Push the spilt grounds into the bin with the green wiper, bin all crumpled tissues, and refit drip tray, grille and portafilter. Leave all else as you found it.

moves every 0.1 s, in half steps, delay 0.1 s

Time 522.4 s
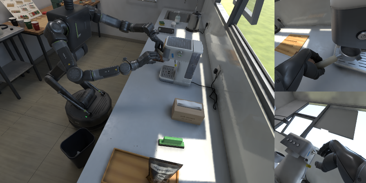C543 R541634474588534533532406512022t515529625i521566625m504565625r488566621l472568609e417652441 L559663551504593465411487457010t515467624i523441625m506444624r490457555l478458551e480636612

R530494520t500501500i500499500m500499500r500499500 L509492477497500501500
R535492523 L509492473496500500500
R539490525498498499500i500500501 L510488471
R541490526 L511486474
R539490525 L508486479
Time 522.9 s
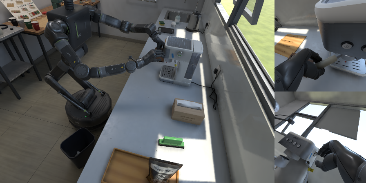C543 R552633480588534534532406513019t515530625i521564626m504565625r488565621l472567609e427648448 L562662543503593463411486457010t515467624i523440625m506444623r490457555l478458551e482633604

R535492523r500499500 L506486482
R532490521 L505486484
R523492516 L503490490498500499500t501487496i499511496
R515494511 L501492494
hold
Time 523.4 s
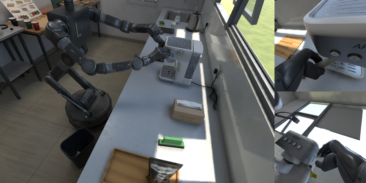C543 R560631485588534534532406513019t515530625i521564626m504565625r488564621l472567609e435644455 L564660540503593462411486457010t515467624i523441625m506444623r490457555l478458551e483631600

hold
hold
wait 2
L495494504
hold
hold
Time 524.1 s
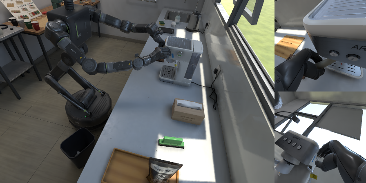C543 R561631485588534533532406513019t515530625i521564626m504565625r488564621l472567609e435644455 L564660540504593462411486457010t515467624i523441625m506444623r490457555l478458551e483631600

hold
L502492501
L505488503
L505486503499502497500
R498496503 L505488503
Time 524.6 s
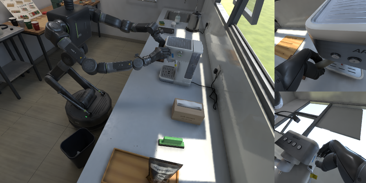C543 R561631485588534533532406513019t515530625i521564626m504565625r488564621l472567609e435644455 L565658540504593462410487458010t515467624i523441625m506444623r490457555l478458551e483630600

L503488502501502498500
R498496503 L498488499
R498498503 L494490499
R499498506 L494490499
L494492499
